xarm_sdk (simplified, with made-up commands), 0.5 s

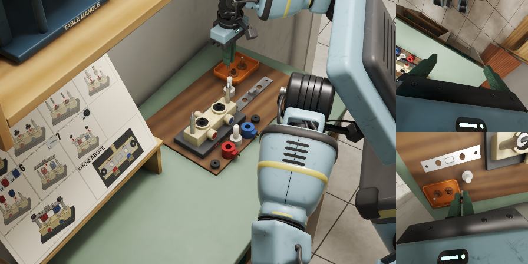R 576 -403 110, 0 0 -100, 41 91 0, 7. L 331 155 301, 0 0 -100, 0 100 0, 110. Base. Camera 320 846 1110, 19 -68 -71, -97 -26 -1
right.set_servo_cartesian([576.0, -403.4, 110.0, -179.9, 0.1, 156.1])
right.set_gripper_position(53)
left.set_servo_cartesian([330.8, 155.3, 300.6, 180.0, 0.0, 180.0])
left.set_gripper_position(850)
base.move(0.0, 0.0, 0.0)

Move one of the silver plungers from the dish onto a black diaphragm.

right.set_servo_cartesian([585.7, -277.3, 135.1, -180.0, -0.1, 156.1])
right.set_gripper_position(54)
left.set_servo_cartesian([331.0, 155.4, 300.6, 180.0, 0.0, 180.0])
base.move(-0.1, -0.2, 0.0)
